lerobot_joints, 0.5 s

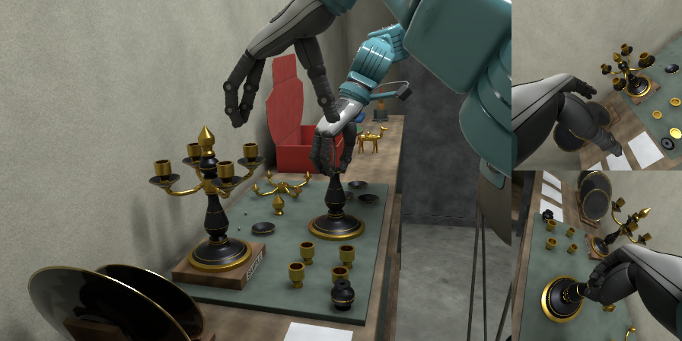R joints 85 32 -94 123 47 -62 50, 410 -9 144, 3 -2 -100, 65 76 1, 16, tips 16 30 124, 21 61 125, 4 62 125. L joints 61 67 -27 135 69 -100 52, 418 298 312, 0 0 -100, -100 0 0, 96, tips 15 12 123, 21 -106 124, 4 -106 125. Torso joints 317. Camera 268 810 408, 34 -89 -30, -94 -33 -8
{"right_j1.pos": 84.8, "right_j2.pos": 31.5, "right_j3.pos": -93.6, "right_j4.pos": 122.8, "right_j5.pos": 46.7, "right_j6.pos": -62.2, "right_j7.pos": 50.0, "right_grip.pos": 17, "right_thumb_x.pos": 15.6, "right_thumb_y.pos": 30.0, "right_thumb_z.pos": 124.2, "right_index_x.pos": 20.6, "right_index_y.pos": 61.4, "right_index_z.pos": 124.9, "right_middle_x.pos": 3.8, "right_middle_y.pos": 61.5, "right_middle_z.pos": 125.4, "left_j1.pos": 61.2, "left_j2.pos": 67.1, "left_j3.pos": -26.8, "left_j4.pos": 134.9, "left_j5.pos": 69.0, "left_j6.pos": -99.8, "left_j7.pos": 51.8, "left_grip.pos": 100, "left_thumb_x.pos": 15.2, "left_thumb_y.pos": 12.0, "left_thumb_z.pos": 123.1, "left_index_x.pos": 21.2, "left_index_y.pos": -105.7, "left_index_z.pos": 124.2, "left_middle_x.pos": 4.1, "left_middle_y.pos": -106.2, "left_middle_z.pos": 125.3, "t1.pos": 317.0}

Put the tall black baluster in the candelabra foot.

{"right_j1.pos": 84.9, "right_j2.pos": 31.6, "right_j3.pos": -93.6, "right_j4.pos": 122.9, "right_j5.pos": 47.0, "right_j6.pos": -61.9, "right_j7.pos": 49.4, "right_grip.pos": 21, "right_thumb_x.pos": 15.5, "right_thumb_y.pos": 28.7, "right_thumb_z.pos": 124.3, "right_index_x.pos": 20.7, "right_index_y.pos": 62.5, "right_index_z.pos": 124.9, "right_middle_x.pos": 4.1, "right_middle_y.pos": 64.0, "right_middle_z.pos": 125.5, "left_j1.pos": 61.2, "left_j2.pos": 67.1, "left_j3.pos": -26.8, "left_j4.pos": 134.9, "left_j5.pos": 69.0, "left_j6.pos": -99.8, "left_j7.pos": 51.8, "left_grip.pos": 100, "left_thumb_x.pos": 15.2, "left_thumb_y.pos": 12.0, "left_thumb_z.pos": 123.1, "left_index_x.pos": 21.2, "left_index_y.pos": -105.7, "left_index_z.pos": 124.2, "left_middle_x.pos": 4.1, "left_middle_y.pos": -106.2, "left_middle_z.pos": 125.3, "t1.pos": 317.1}
